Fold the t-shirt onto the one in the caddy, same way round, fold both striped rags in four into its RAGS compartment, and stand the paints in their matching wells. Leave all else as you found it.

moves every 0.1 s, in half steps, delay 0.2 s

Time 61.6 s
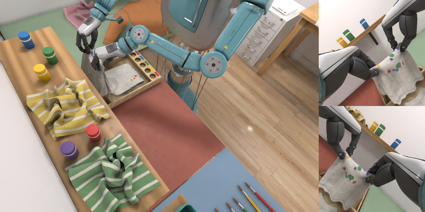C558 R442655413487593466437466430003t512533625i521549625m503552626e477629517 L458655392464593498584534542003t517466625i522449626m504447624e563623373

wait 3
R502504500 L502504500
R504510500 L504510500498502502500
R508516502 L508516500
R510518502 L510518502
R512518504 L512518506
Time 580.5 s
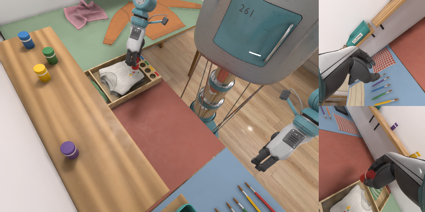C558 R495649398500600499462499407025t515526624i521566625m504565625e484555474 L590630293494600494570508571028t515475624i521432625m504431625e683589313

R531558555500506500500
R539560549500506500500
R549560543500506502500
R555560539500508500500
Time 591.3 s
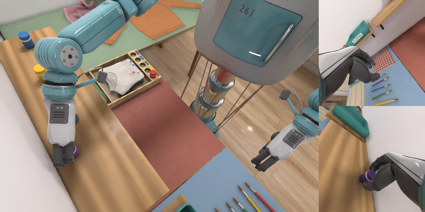C558 R460619292489598485509486401046t515516624i521577625m504577625e497571384 L590630293494600494570508571028t515475624i521432625m504431625e683590313

hold
Rt500504500i500498500m500497500
Rt500506500i500495500m500495500
hold
Rt500505500i500495500m500495500
Rt500504500i500495500m500495500
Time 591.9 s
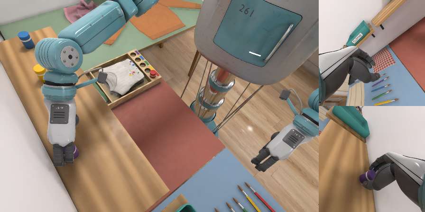C558 R459619292488598485509486401039t515520624i521574625m504574625e497571384 L590630293494600494570508571028t515475624i521432625m504431625e683590313

Rt500504500i500495500m500495500
Rt500504500i500495500m500495500
Rt500504500i500495500m500495500
Rt500501500i500499500m500499500
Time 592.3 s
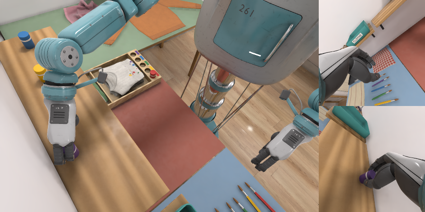C558 R459619292488598485509486401029t515524624i521568625m504569625e497571384 L590630293494600494570508571028t515475624i521432625m504431625e683590313

R500500500502500500500t500507498i500497499m500499499
Rt501513496i500494498m500497498
Rt501516495i500491497m500495498
Rt501515496
Ri499490497m500494498
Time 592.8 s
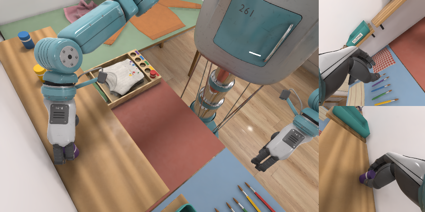C558 R459619292489598486509487401027t515526624i521567625m504568625e497571383 L590630293494600494570508571028t515475624i521432625m504431625e683590313

Ri499491498
hold
hold
hold
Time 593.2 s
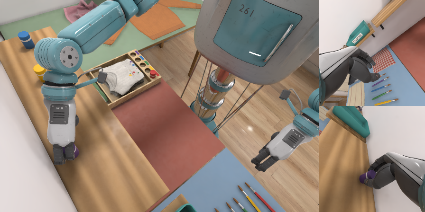C558 R459619292489598486509487401025t515527624i521566625m504567625e497571383 L590630293494600494570508571028t515475624i521432625m504431625e683590313

hold
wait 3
Re508506496
hold
Re510508494
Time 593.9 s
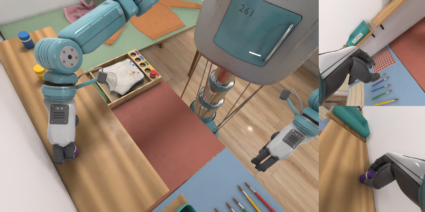C558 R459618292488598486509486401025t515527624i521566625m504567625e497571383 L590630293494600494570508571028t515475624i521432625m504431625e683590313

R500488500
R500474500
R500464512500502500500
R505462528500504500500
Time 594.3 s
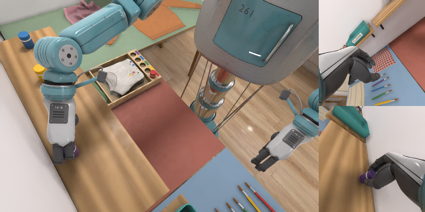C558 R460617292489598486509486401025t515527624i521566625m504567625e499572382 L590630293494600494570508571028t515475624i521432625m504431625e683590313

R507470554500506500500
R512474576500508500500
R516482588498508498500
R516490590500508498500
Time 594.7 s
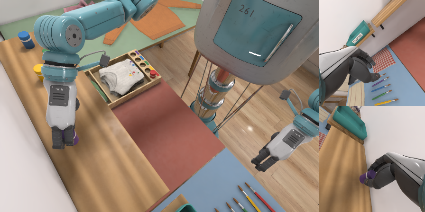C558 R460610300488598486505486401025t515527624i521566625m504567625e495579390 L590630293494600494570508571028t515475624i521432625m504431625e683590313

R516498590500506498500
R516502588500506500500e496540580
R516504588500506500500
R516506588500508498500
